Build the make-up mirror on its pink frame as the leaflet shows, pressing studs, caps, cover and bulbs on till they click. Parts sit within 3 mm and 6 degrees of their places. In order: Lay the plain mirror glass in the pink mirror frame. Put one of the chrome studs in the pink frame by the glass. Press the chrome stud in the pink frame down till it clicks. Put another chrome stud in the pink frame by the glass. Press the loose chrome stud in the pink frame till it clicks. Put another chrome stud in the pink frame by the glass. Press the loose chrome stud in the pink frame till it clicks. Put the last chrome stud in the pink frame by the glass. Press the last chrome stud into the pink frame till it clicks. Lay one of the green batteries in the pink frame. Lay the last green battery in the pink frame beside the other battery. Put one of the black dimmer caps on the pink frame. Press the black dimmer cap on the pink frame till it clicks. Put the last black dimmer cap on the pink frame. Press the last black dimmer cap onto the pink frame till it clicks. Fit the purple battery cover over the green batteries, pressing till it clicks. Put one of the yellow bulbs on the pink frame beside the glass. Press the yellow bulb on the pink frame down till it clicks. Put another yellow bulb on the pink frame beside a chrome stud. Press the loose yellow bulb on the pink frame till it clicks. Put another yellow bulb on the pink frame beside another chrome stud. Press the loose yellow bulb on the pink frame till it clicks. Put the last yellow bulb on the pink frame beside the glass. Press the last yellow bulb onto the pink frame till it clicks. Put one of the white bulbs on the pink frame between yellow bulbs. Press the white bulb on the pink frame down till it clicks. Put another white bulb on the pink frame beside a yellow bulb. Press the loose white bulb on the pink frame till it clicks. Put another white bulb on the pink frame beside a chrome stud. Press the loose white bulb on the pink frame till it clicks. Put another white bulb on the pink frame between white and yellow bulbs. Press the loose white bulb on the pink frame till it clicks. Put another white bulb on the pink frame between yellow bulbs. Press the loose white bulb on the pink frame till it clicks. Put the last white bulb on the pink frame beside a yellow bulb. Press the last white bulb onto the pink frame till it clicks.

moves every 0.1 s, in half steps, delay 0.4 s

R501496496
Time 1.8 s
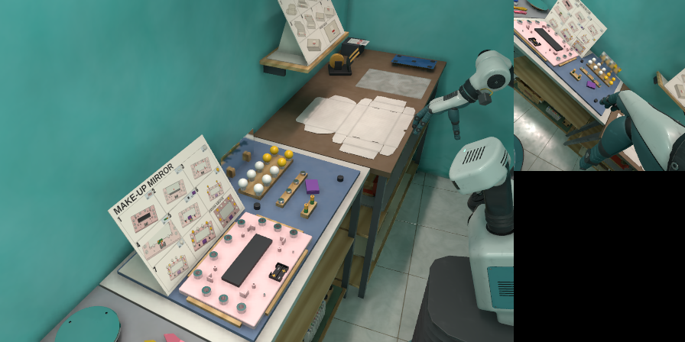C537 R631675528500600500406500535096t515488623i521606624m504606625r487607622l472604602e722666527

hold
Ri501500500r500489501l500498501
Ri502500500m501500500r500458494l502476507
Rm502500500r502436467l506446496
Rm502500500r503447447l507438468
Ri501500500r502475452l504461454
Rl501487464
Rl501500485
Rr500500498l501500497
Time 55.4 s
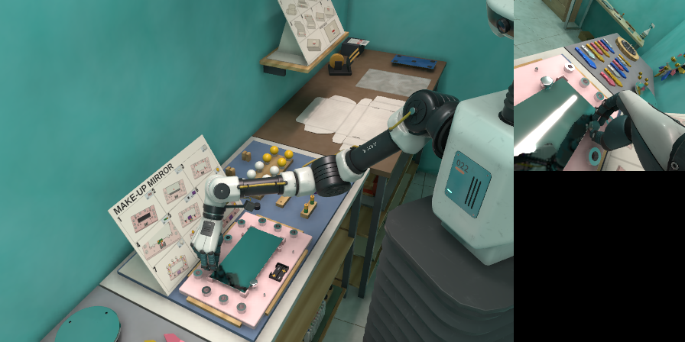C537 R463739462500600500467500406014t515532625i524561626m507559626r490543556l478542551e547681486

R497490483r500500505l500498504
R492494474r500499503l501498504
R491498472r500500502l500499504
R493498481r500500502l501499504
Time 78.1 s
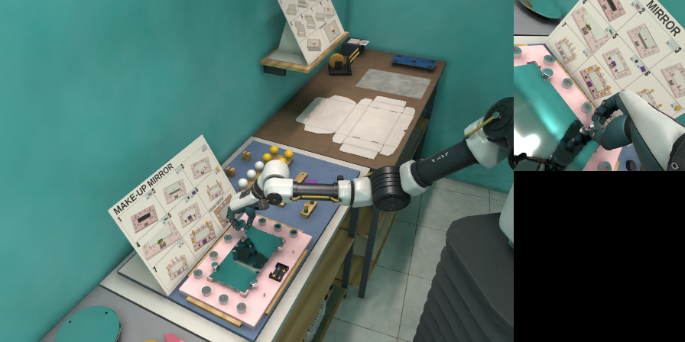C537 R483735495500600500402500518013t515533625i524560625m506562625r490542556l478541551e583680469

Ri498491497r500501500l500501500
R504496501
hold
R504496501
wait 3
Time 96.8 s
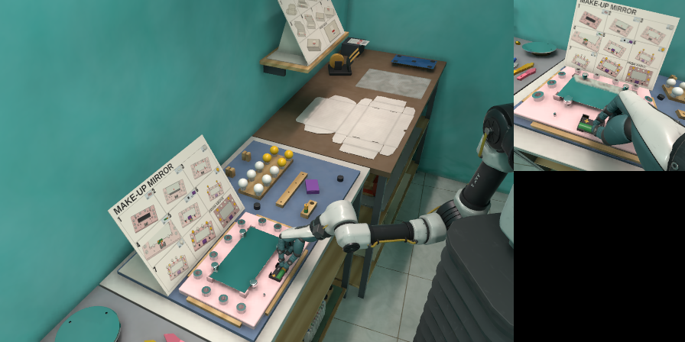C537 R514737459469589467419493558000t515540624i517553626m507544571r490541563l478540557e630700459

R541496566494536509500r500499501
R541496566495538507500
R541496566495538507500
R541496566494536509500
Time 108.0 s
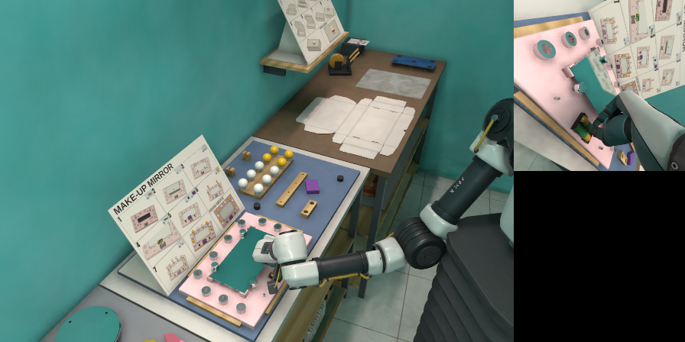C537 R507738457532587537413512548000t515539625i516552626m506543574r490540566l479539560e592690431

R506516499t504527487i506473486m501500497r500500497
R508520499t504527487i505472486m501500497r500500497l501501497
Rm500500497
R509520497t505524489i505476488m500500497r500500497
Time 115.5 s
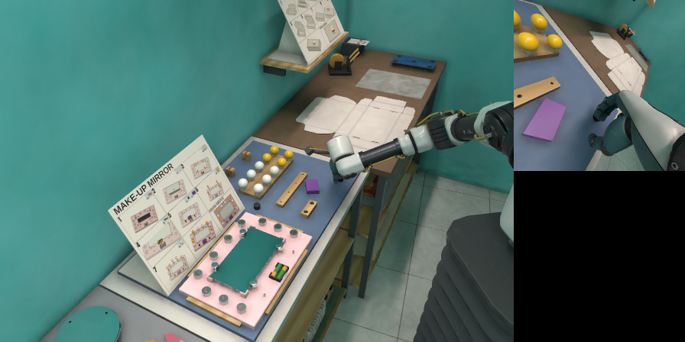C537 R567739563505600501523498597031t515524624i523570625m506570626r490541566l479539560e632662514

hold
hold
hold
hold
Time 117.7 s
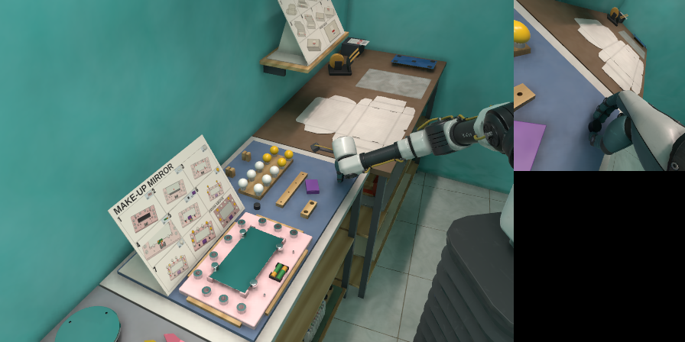C537 R572747571500600500534500594024t515527624i523567625m506565625r490541566l479539560e631667511

Rt500501500i500499500m500499500
R497488493500498500500t500506499i500498499m500497499r500500499l500500499
R491474484500494500500t501512497i499497499m500494498r500500497l500500497
R478466466500484498500t501510498i499497499m500496499l501500497
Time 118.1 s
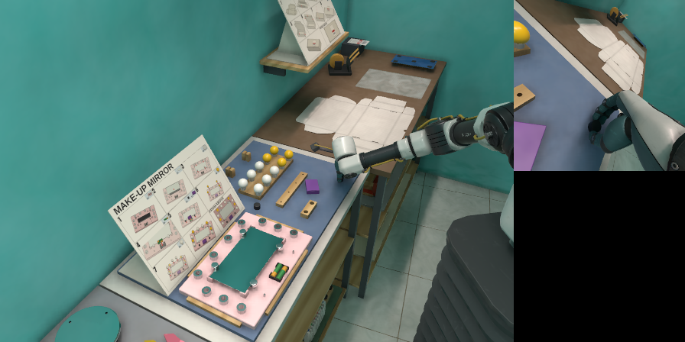C537 R572747571500600500534500594019t515528624i523563625m506562625r490541566l479539560e631667511

R464472441498472498500t501510498i499496499m500495499r500500497
R453480423498464498500i500495498m499495498r500500497l501501498
R448484414496460497500l500500498
R447484409496460497500r500500497l500500498
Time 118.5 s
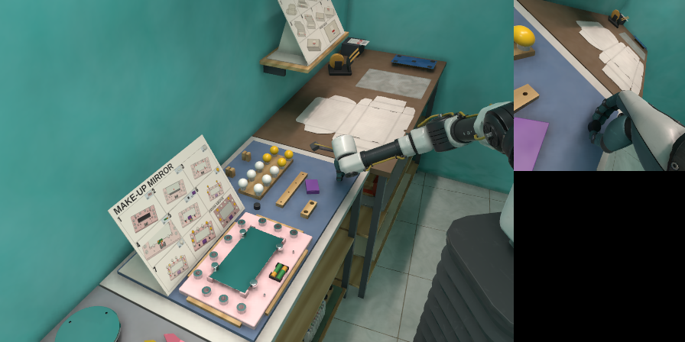C537 R571745570500600500532500595018t515529624i524562625m506561625r490541565l479539559e632665512

R447482407496460499500m500495498r500500497l500500498
R448484405496460501500
R446484403498460502500t501511497i499495499r499501497l500501498
R448486403498462500500l500501498
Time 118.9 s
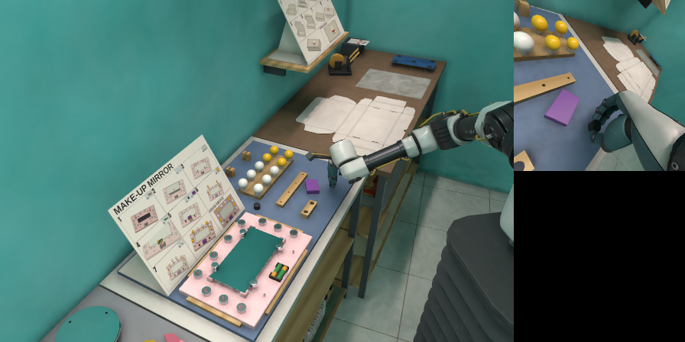C537 R561740553502600499505501600017t515530624i524562625m506561625r491540561l479540555e634663513

R446486401498462500500
R446488401498460502500r500501498l500501499
R447488399498460502500
R447488399498460502500
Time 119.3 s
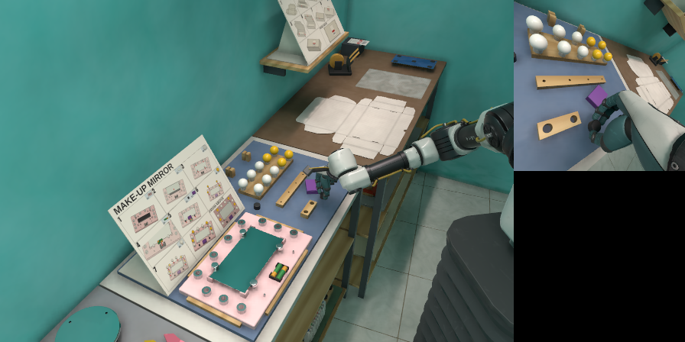C537 R550737534502600498477503597017t516530624i524562625m506561625r490541558l479540553e635670508

R447490399498460502500
R447490397498460502500
R449490396500460502500
R449490396500462502500
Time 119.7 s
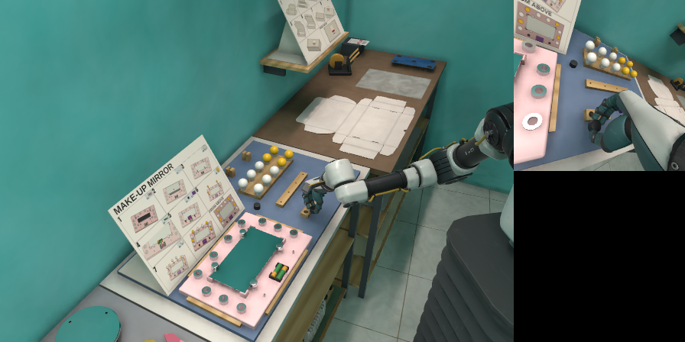C537 R539735513503600497451504587017t516530624i524562625m506561625r490542556l478541551e632682496

R449490398500462502500
R447492397500460502500
R449494398500460502500
R449496396500462502500
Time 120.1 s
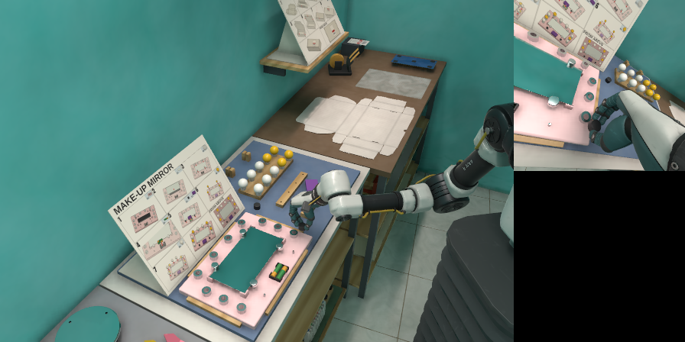C537 R528734492503600497428504569017t516530624i524562625m506561625r490542556l478541551e626693479

R449498398502462502500
R449500398501462504500
R449504399501462504500
R452510406500462502500
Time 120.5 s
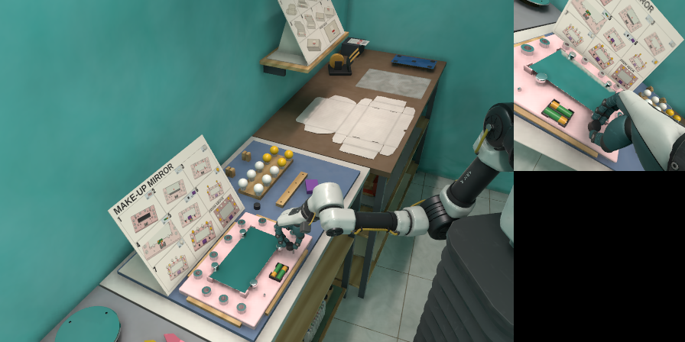C537 R517732471502600498411503546017t516530624i524562625m506561625r490542556l478541551e618698461

R456516417500466502500t500512497i498494498r500501500
R465516435502472502500t500513496i498493498m500494498
R475512455502478502500
R486506473500486502500
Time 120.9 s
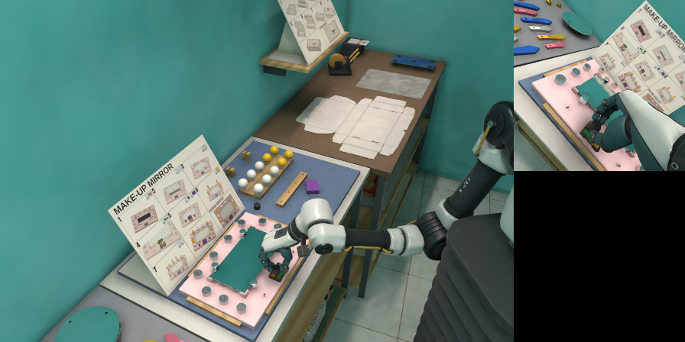C537 R506734450501600499402501520017t516530624i524562625m506561625r490542556l478541551e609698444

R496502489
hold
hold
hold
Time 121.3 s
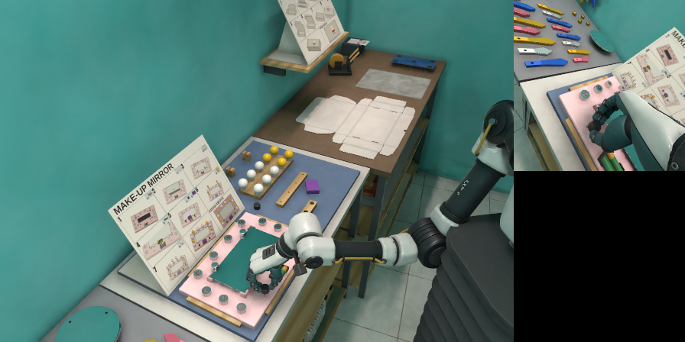C537 R499737438500600500400500501017t515530624i523562625m506561626r490543556l478541551e603696436

R502496498
hold
hold
R504496501
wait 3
R500500498
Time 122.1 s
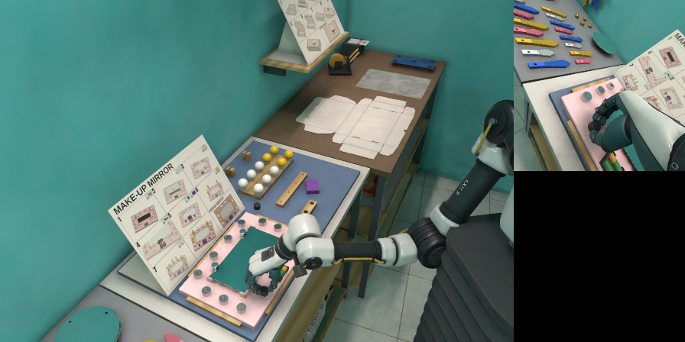C537 R499737437500600500400500500017t515530624i523562625m506561626r490543556l478541551e602695435

R501502496
R500504498
R500504498
R502506498
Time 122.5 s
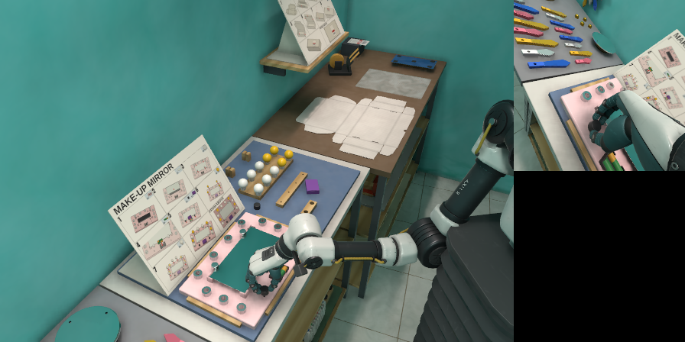C537 R499737437500600500400500500017t515530624i523562625m506561626r490543556l478541551e602695436

R502508498t502512497m500493497
R502508498
R500506498
R500504498
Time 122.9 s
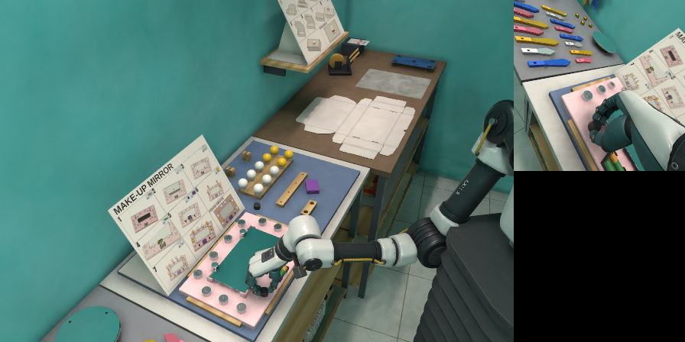C537 R499739437500600500400500500017t515530624i523562625m506561626r490543556l478541551e602695436

R502502498
R502498498
hold
hold
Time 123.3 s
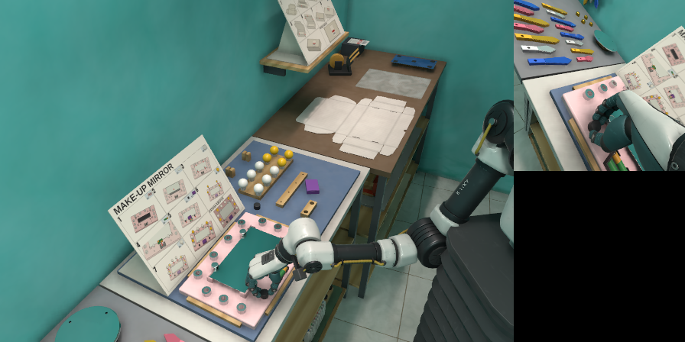C537 R499741437500600500400500500017t516530624i523562625m506561625r490543556l478541551e602695436

R502498498500498500500t500507498i500497499m500497499
Rt501500500i500500501m500499500
R502496498t500498500i500502500m500502500
R502492498t500496500i500504500m500504500
R502484498500502500500t500496500i500505500m500505500
R500478498i500504500
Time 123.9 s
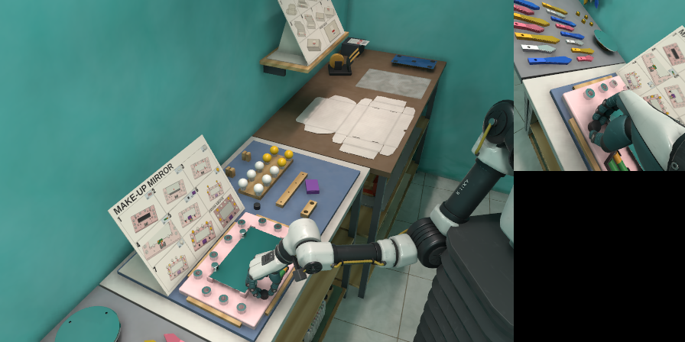C537 R499741437500600500400500500017t516530624i523562625m506561625r490543556l478541551e602695436

R492480499t500499500m500504500r500499502l500499502
R482486499r500498506l501498506
R473494501r500499505
R471496501t499501500r500499503l500499502
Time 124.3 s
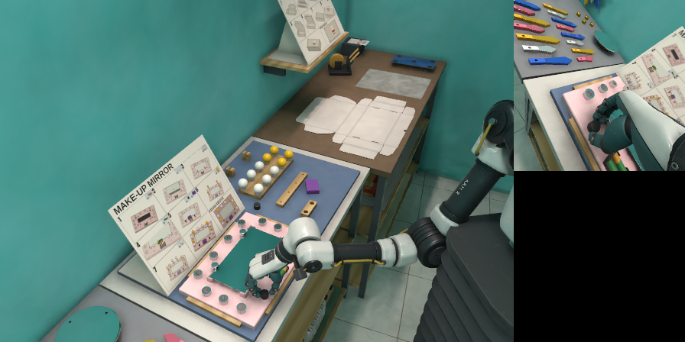C537 R499740437500600500400500500025t516526625i523566626m506564625r490543556l478541551e602695436

R482500501r500500502l500500502
R494502499r500500502
R502508498r500500503l501499502
R506514499l500500502
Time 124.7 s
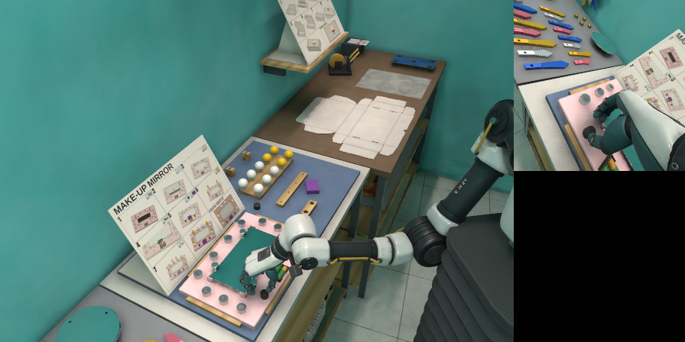C537 R495738437500600500400500500029t516525625i523568626m507568625r490541561l479539556e599694436

R508522499r500500502
R508528499r500500502l500500501
R506530499
R506530499
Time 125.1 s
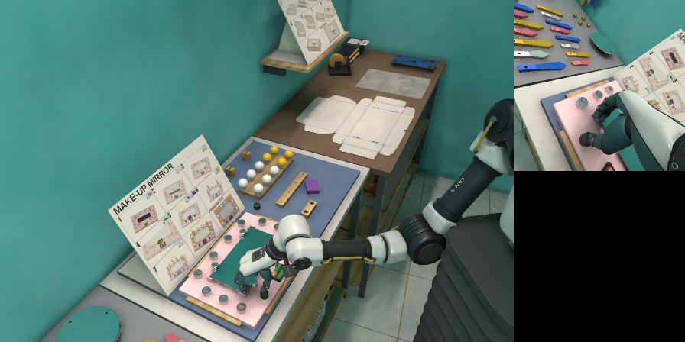C537 R492739438500600500400500500028t515525625i523568626m507568625r490541563l479539558e596693436

hold
Rt500498501
hold
R508532499
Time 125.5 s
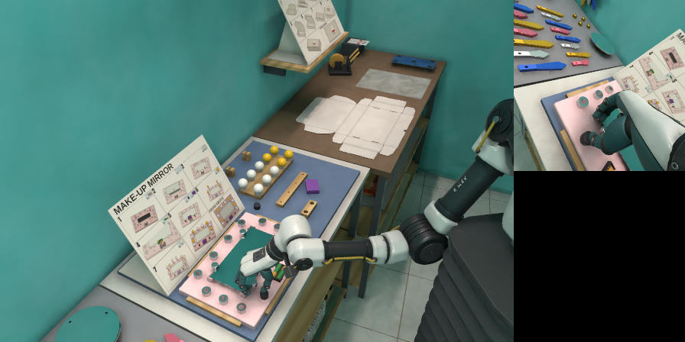C537 R493739438499600499400499500027t515526624i523568626m506568625r490541566l478539560e596693436

R508538499
R510540500t500498501
hold
Rm500502501
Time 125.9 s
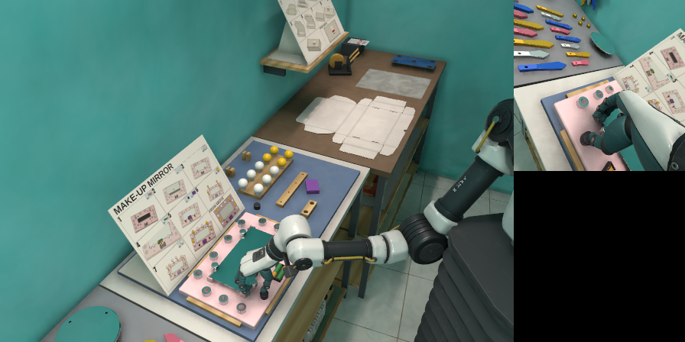C537 R493739438500600499400500500027t515526624i523568626m506568625r490541566l478539560e596693436

hold
hold
R511522498t501498502
R511504498t501495502i500502500m499505501
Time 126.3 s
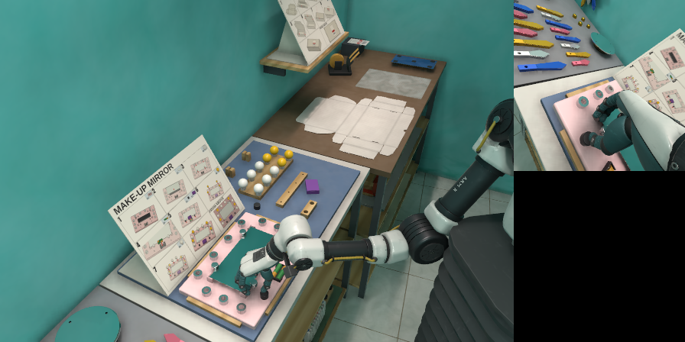C537 R493739438500600499400500500027t515526624i523568626m506567625r490541566l478539560e596693436

R506480499
R504458499t500492501m500504500
R503452496t500498500m500501500
R505462497t500501499m501499500
R505478497t500502499m500498500
hold
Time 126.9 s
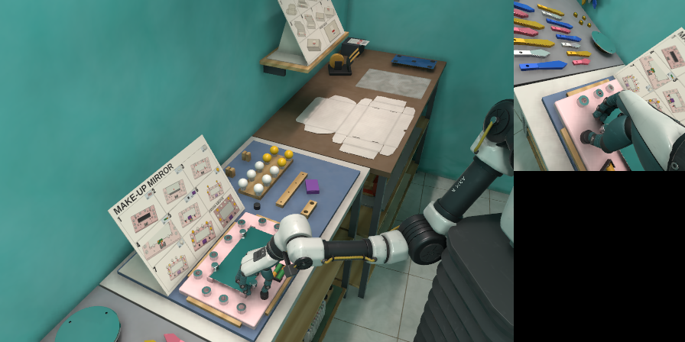C537 R494738438501600499400501500032t516524625i523569626m506571626r490541566l478539560e597693436

hold
hold
hold
B500499500
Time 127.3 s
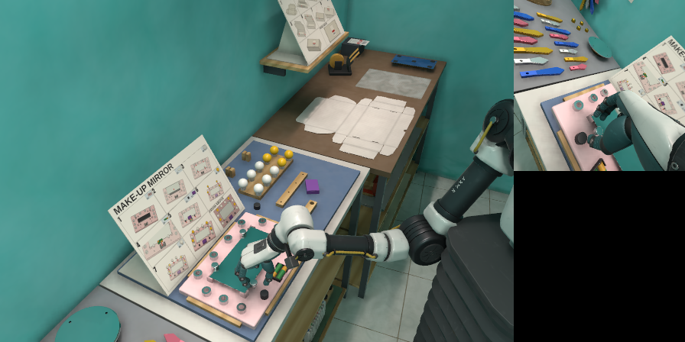C537 R494731438500600500400500500033t516522625i523570626m506571626r490541566l478539560e597693436

B503492500
B508479500
B514465500
B518454500
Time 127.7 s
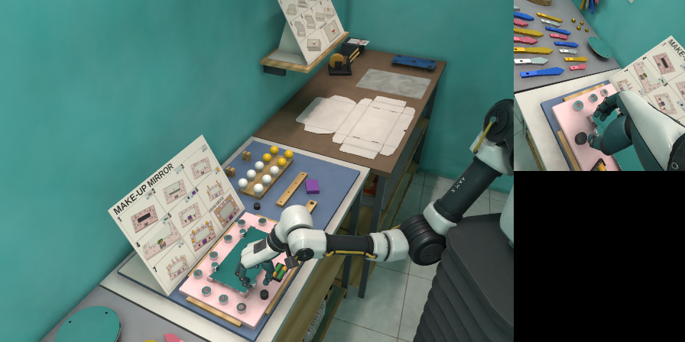C537 R494731438500600500400500500032t516523625i523570626m506571626r490541566l478539560e597693436

B520448500
B520448500
B518454499
B514463499
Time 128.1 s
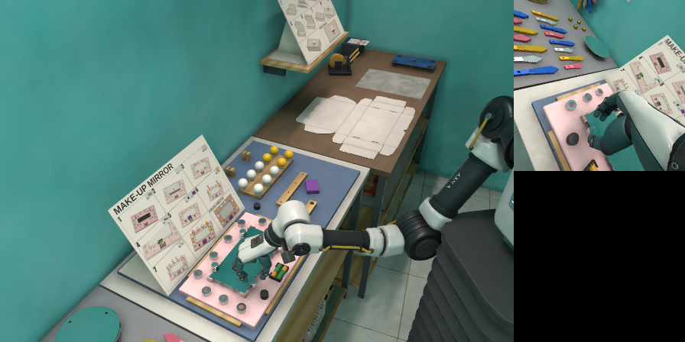C537 R491730444500600500400500500032t516523625i523570626m506571626r490541566l478539560e592693444

B509476500
hold
hold
hold
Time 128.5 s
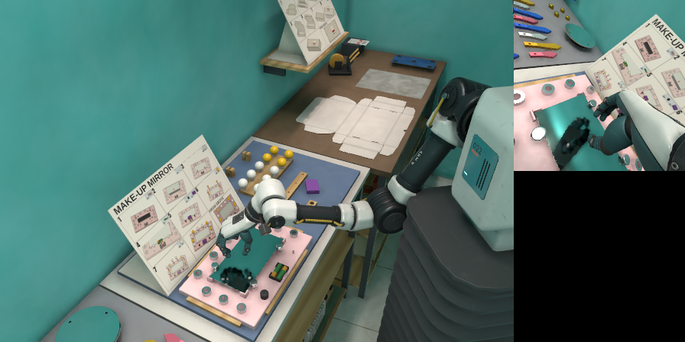C537 R478732468500600499400500500032t516523625i523570626m506571626r490541566l478539560e581693464

hold
hold
hold
hold
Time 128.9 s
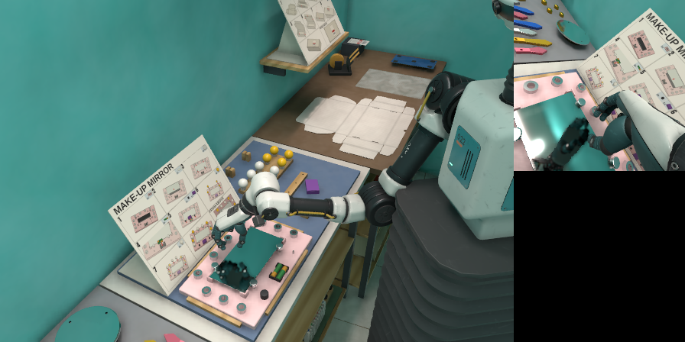C537 R476731472500600500400500500032t516523625i523570626m506571626r490541566l478539560e579693469

hold
hold
hold
R504496501
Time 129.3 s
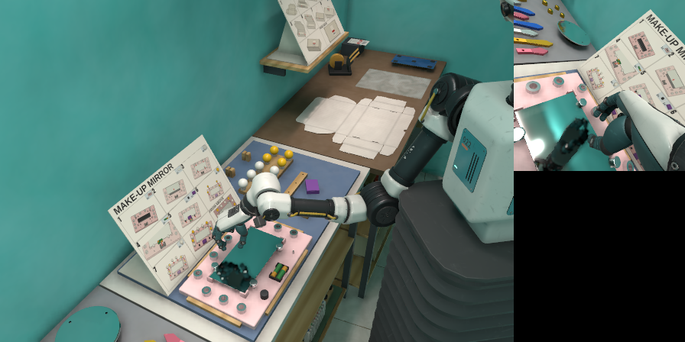C537 R476731472500600500400500500032t516523625i523570626m506571626r490541566l478539560e578693470

R505498519500492500500
R509500542500484500500
R515500566500476500500
R518500580500470500500
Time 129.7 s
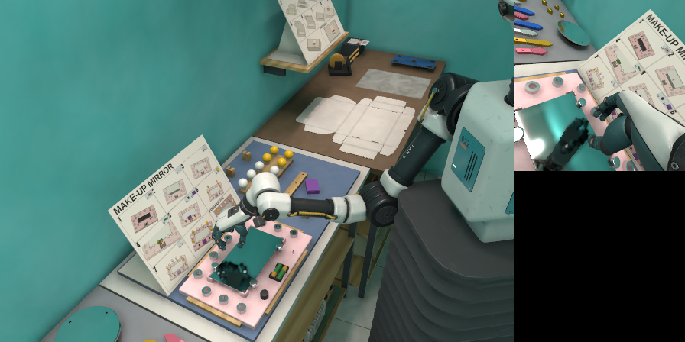C537 R476731472500600500400500500032t516523625i523570626m506571626r490541566l478539560e578693470

R521500587500466500500
R524502592500464500500
R526504592500464500500
R529504590500464500500
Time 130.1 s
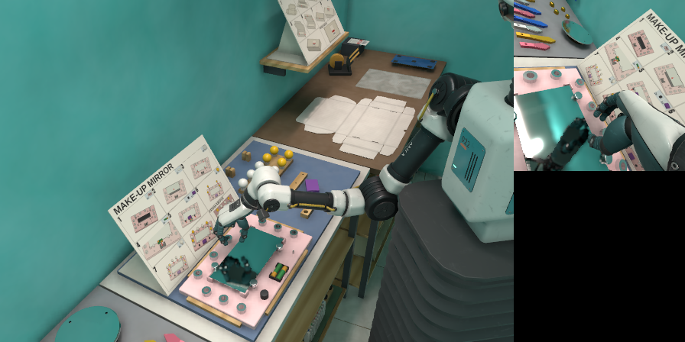C537 R477731480500600500400500490032t516523625i523570626m506571626r490541566l478539560e579694479

R531508591500462498500
R529508590500462500500
R531512589498464500500
R533514587498464500500
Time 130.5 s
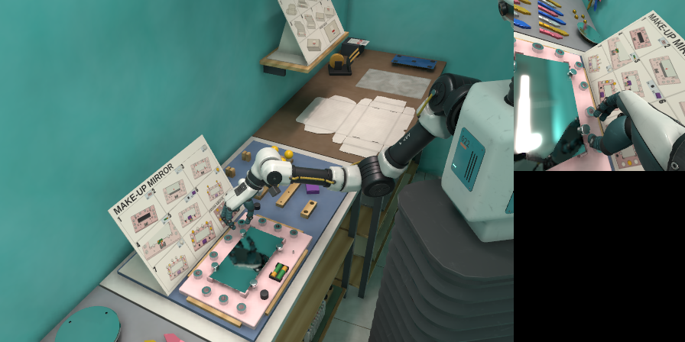C537 R481732499500600500406500466032t516523625i523570626m506571626r490541566l478539560e582691501

R531514577500468502500
R525512565500472502500
R520508546500476500500
R515504531500482500500
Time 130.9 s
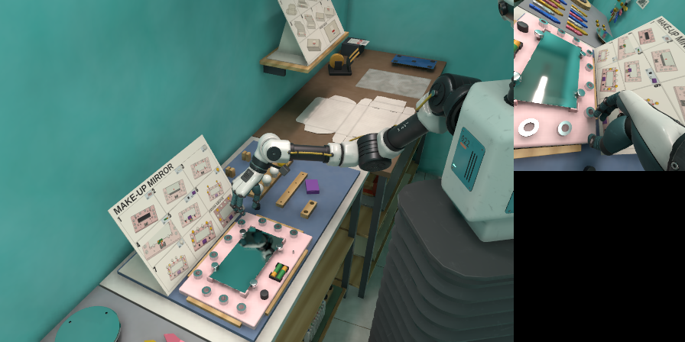C537 R488735518501600500419501442032t515523625i523570626m506571626r490541566l478539560e584683519

R510500514
hold
R502496498500500500500
hold
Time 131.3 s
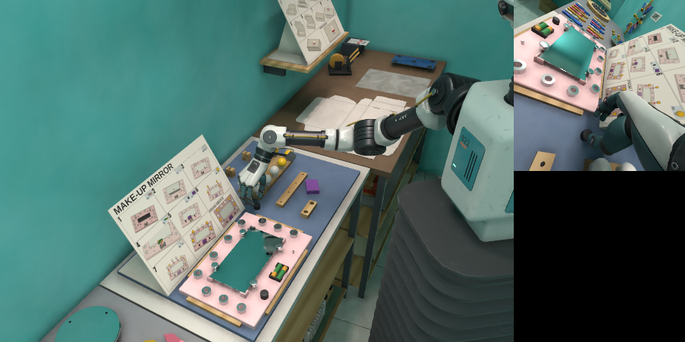C537 R493738533500600500432500426032t515523625i523570626m506571626r490541566l478539560e581676527

hold
R501510496500498500500
R501522496
R503528496
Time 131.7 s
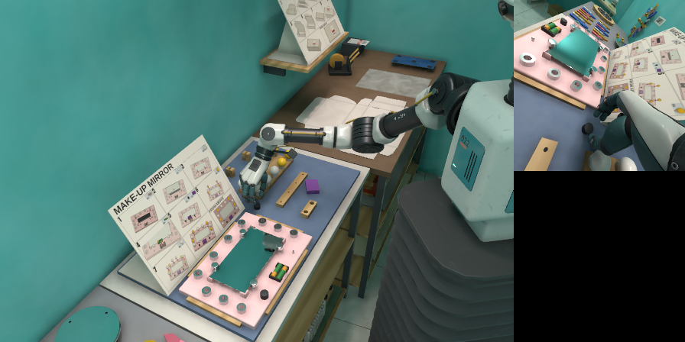C537 R494739535500600500435500424032t515523625i523570626m506571626r490541566l478539560e580675527

R503528496
R503520496
R502512498502500500500
R502504498
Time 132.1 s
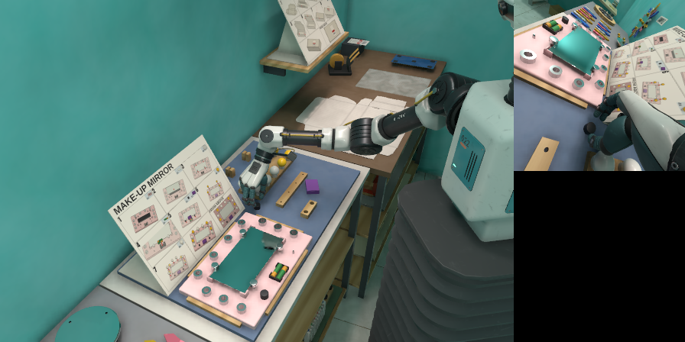C537 R494742535500600500436500423032t515523625i523570626m506571626r490541566l478539560e579675526

Rt500506500i500494500m500494500
hold
R502496498i500494500m500494500
R502496498500502500500t499505500i500494500m500494500
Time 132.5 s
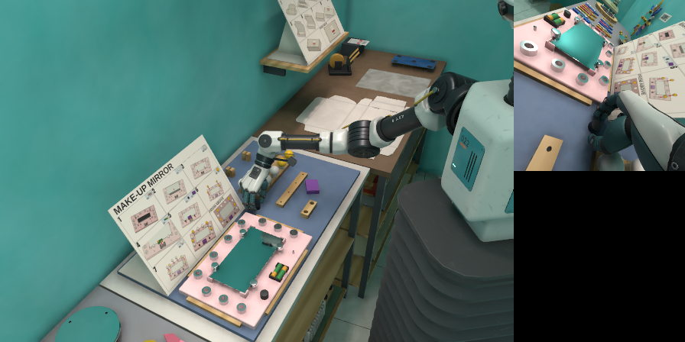C537 R494747534500600500436500423032t515523625i523570626m506571626r490541566l478539560e577676524

Rt499505500i500494500m500494500
Rt500500499i500499500m500494500
Rt501505499i500497499m500498499
Rt501510497i499496498m500497497r500500498l500501498
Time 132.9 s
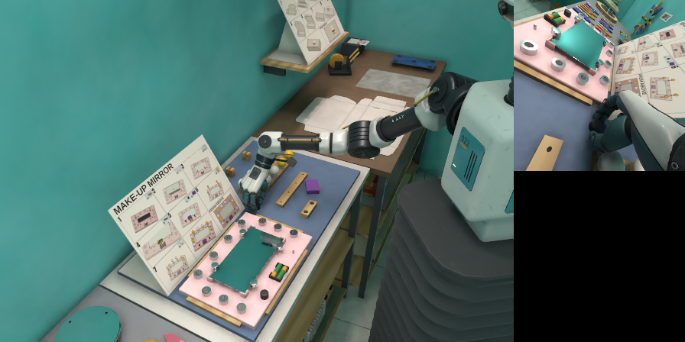C537 R494747534500600500436500423021t516528625i523564626m506564626r490541566l478539560e577676523

R505488495t501516496i499494498m500496497r500500497l501500497
R508472489i499494498m500495497l501501497
R517460473i499493498m500494498r500500497l501501497
R529456448502498498500r500500497
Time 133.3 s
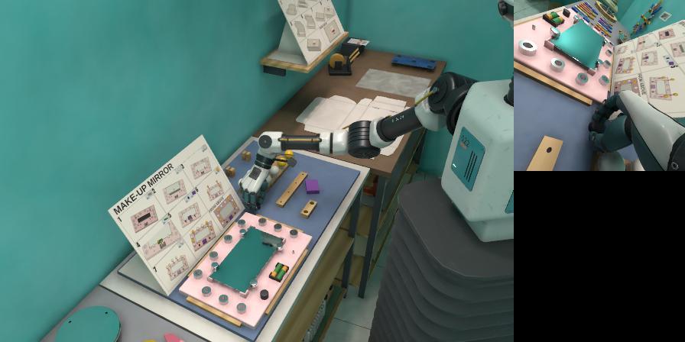C537 R494747534500600500436500424018t515528625i524561626m506561626r490541566l478539560e577676523

R544458426l500500498
R550460415500500498500r500500497l500500498
R551466409500500498500
R547472407r500500497l500501498
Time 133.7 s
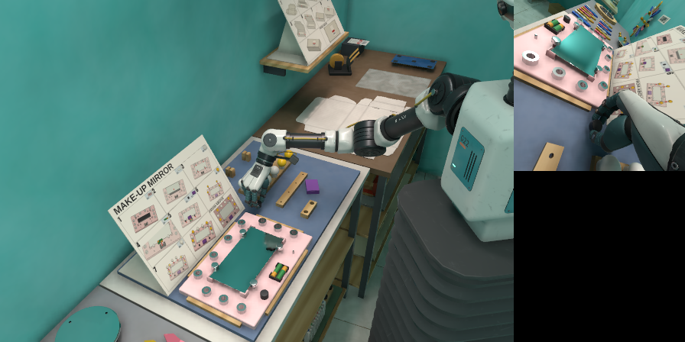C537 R496742531500600501436501423016t515530624i524561625m506562625r490541562l479540556e582677526

R547482405
R548488403
R546496403r499501498l500501498
R541502404498500502500
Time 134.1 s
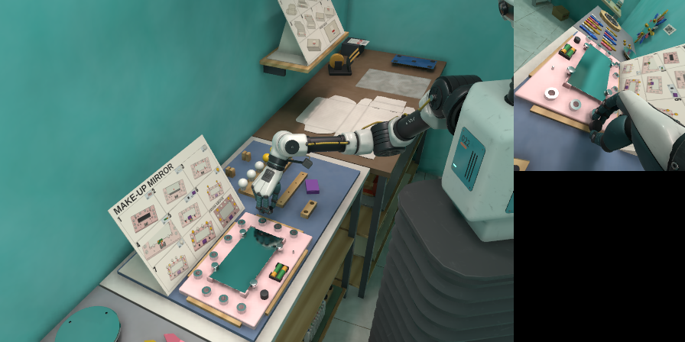C537 R506735514501600502436502423016t515530624i524561625m506561625r491541559l479540554e596680529

R536508409
R531514418498500502500r500502499
R520516434
R512514453498500500500
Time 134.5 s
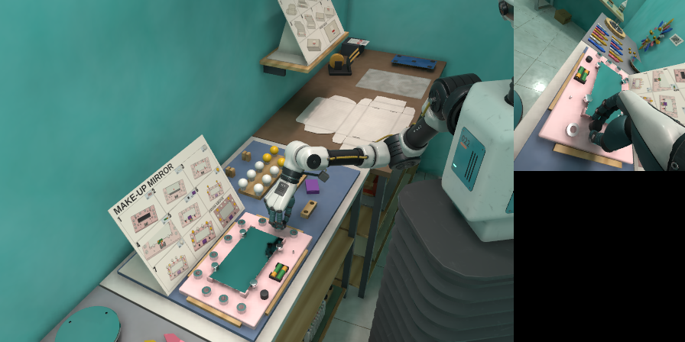C537 R515733494501600502436502423016t515530624i524561625m506561625r490541557l478541552e606687523

R507508471
hold
R501500496
hold
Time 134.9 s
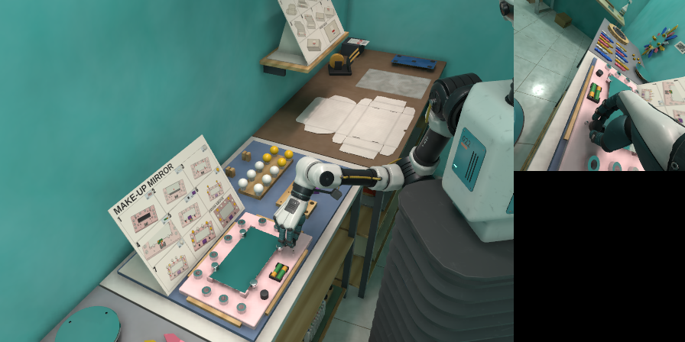C537 R521736478500600500436500423016t515530624i524561625m506561625r490543556l478542551e612696506

hold
hold
hold
R498498498
hold
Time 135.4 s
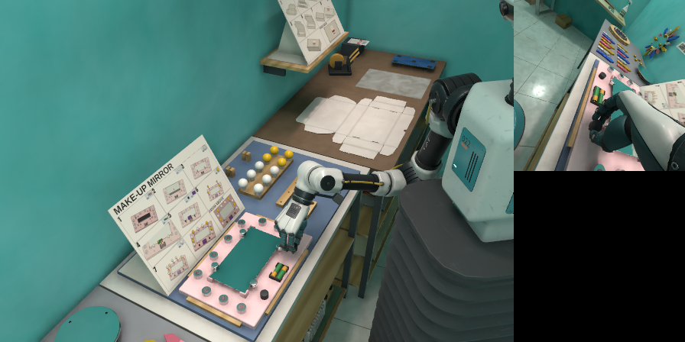C537 R522737476500600500436500423016t515530624i524561625m506561625r490543556l478542551e613698501

R498498498
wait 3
R500500500
R502504500
R502508500
R500508498
R500508498
R500508498
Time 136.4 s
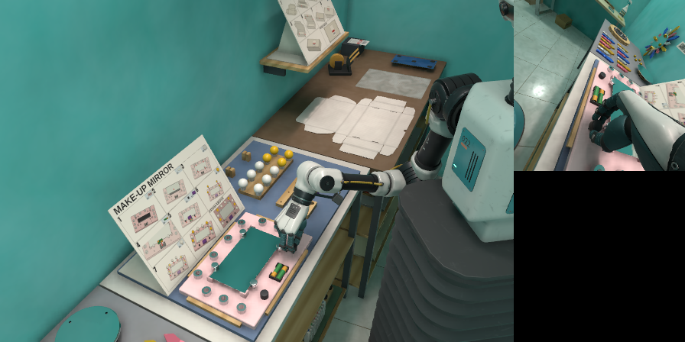C537 R521738476500600500436500423016t515530624i524561625m506561625r490543556l478542551e613698501

R500510498
R500510498t502514496
hold
hold
